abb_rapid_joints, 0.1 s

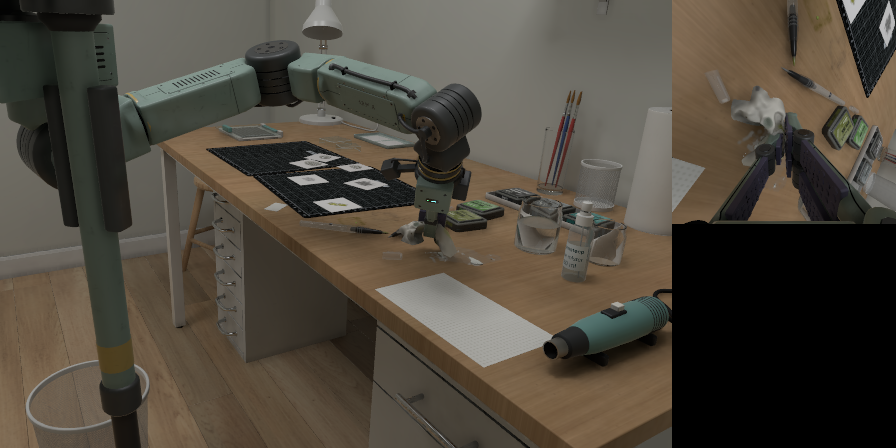R joints 35 107 95 93 -81 -108 -32, 436 -521 788, 57 6 -82, 82 -6 56, 2. Torso joints 497. Camera -454 -579 1101, 91 23 -34, 25 -97 4
MoveAbsJ [35.5,106.9,95.1,93.2,-80.7,-107.7,-32.1], vmax, fine, tool0;
g_MoveTo 1.9;
Set_torso [497.1];

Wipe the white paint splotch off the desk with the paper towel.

MoveAbsJ [34.9,106.5,96.2,94.4,-81.3,-106.8,-31.6], vmax, fine, tool0;
g_MoveTo 4.9;
